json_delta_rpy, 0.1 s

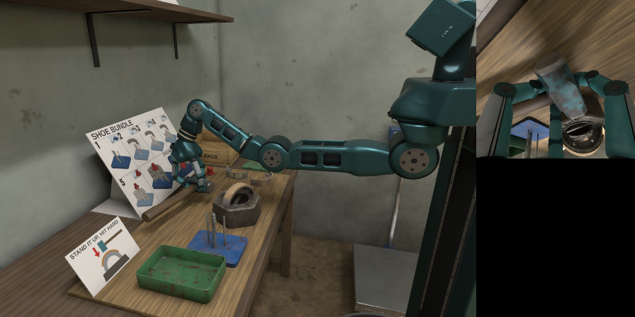R 657 -166 76, -18 8 -98, -98 -13 17, 38, tips 0 -20 151, 32 18 153, -23 13 152. Base. Camera 483 731 501, 3 -94 -35, -100 -3 -2

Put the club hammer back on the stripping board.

{"arm": {"position": {"x": 0.1, "y": 0.8, "z": -5.2}, "rotation": {"roll": -0.2, "pitch": 0.4, "yaw": -0.2}, "grip": 0.16, "middle": {"middle_x": 0.0, "middle_y": 1.0, "middle_z": 0.0}}}
